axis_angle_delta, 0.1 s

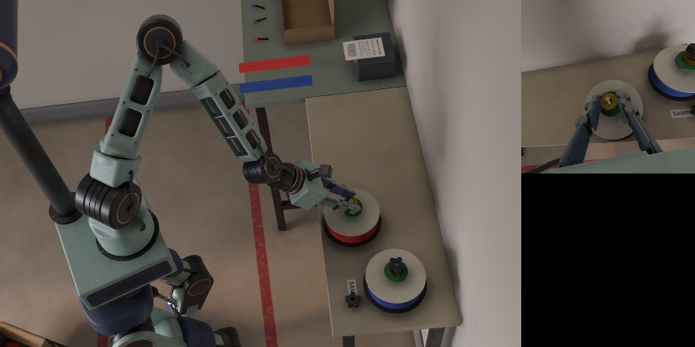R 542 -126 927, 66 -16 -74, -24 -97 0, 32. Camera 122 -928 2346, 15 56 -81, 90 -41 -12

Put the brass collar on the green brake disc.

position: 0.0 0.0 -0.5; gripper: 0.0
